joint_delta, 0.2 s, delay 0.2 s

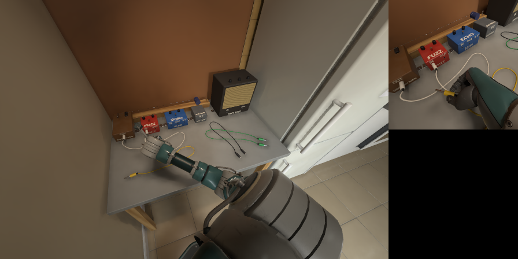R joints 14 24 -19 100 -3 -78 117, 591 -221 61, 56 34 -76, 20 -94 -27, 1, tips 15 36 125, 16 59 126, 7 45 63, -10 43 56, -22 42 51. Torso joints 724. Base. Head -46 47. Camera 108 -61 684, 47 -49 -74, -72 -69 0

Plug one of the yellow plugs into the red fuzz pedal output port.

R520461547461447432608499t501509497i501491497m500499501r500500500l500500500 B500500500
